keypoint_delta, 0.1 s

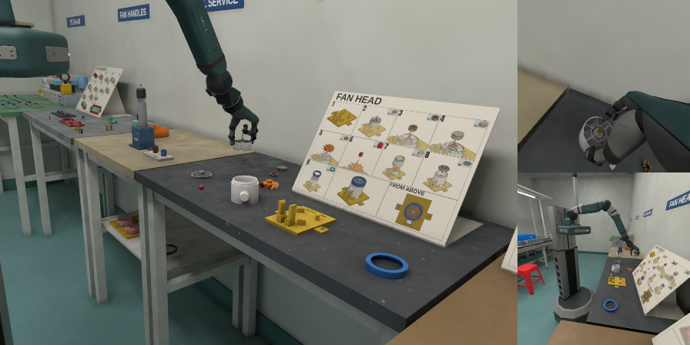R -44 259 1280, -13 96 25, 89 0 46, 36, tips 15 12 124, 16 81 125, 6 46 63. Base. Camera 343, 1 27 96, 100 -4 0

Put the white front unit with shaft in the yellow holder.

R503500494513500507487500492t502510499i500489499m500500500 B500500500
